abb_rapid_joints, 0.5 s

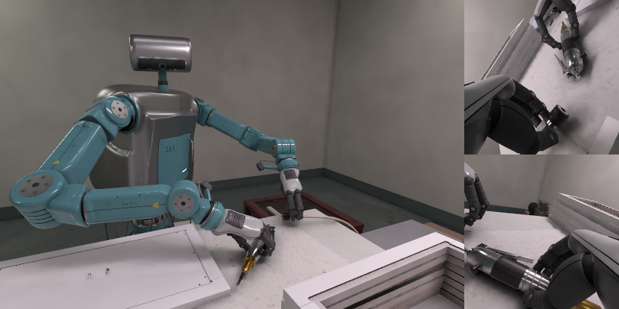R joints 34 58 -33 107 56 -39 39, 565 -260 22, 14 46 -88, 99 2 17, 27, tips 15 25 124, 22 67 125, 5 66 125. L joints 76 9 -69 70 62 -50 -14, 620 -65 31, 18 -6 -98, -41 90 -14, 16, tips 16 -32 124, 22 -63 125, 4 -63 125. Torso joints 208. Camera 723 -779 374, -38 90 -22, 92 39 0
T_ROB_R: MoveAbsJ [34.4,58.1,-32.6,107.0,55.6,-38.9,39.4], vmax, fine, tool0;
T_ROB_R: g_MoveTo 26.8;
T_ROB_R: Set_thumb [15.4,24.8,124.2];
T_ROB_R: Set_index [21.6,66.7,125.5];
T_ROB_R: Set_middle [4.6,66.4,125.0];
T_ROB_L: MoveAbsJ [76.4,9.1,-69.2,70.0,61.7,-49.7,-13.5], vmax, fine, tool0;
T_ROB_L: g_MoveTo 16.3;
T_ROB_L: Set_thumb [15.7,-31.7,124.1];
T_ROB_L: Set_index [21.8,-62.9,124.8];
T_ROB_L: Set_middle [3.9,-63.0,125.0];
Set_torso [208.4];

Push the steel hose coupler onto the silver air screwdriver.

T_ROB_R: MoveAbsJ [34.4,58.1,-32.7,107.0,55.5,-38.9,39.3], vmax, fine, tool0;
T_ROB_R: g_MoveTo 12.1;
T_ROB_R: Set_thumb [19.2,61.3,109.2];
T_ROB_R: Set_index [19.9,41.2,115.7];
T_ROB_R: Set_middle [4.8,53.9,120.1];
T_ROB_L: MoveAbsJ [72.1,10.4,-69.7,84.5,33.5,-60.9,24.2], vmax, fine, tool0;
T_ROB_L: g_MoveTo 1.6;
T_ROB_L: Set_thumb [19.4,-66.7,107.2];
T_ROB_L: Set_index [20.1,-41.2,115.8];
T_ROB_L: Set_middle [4.2,-50.9,119.1];
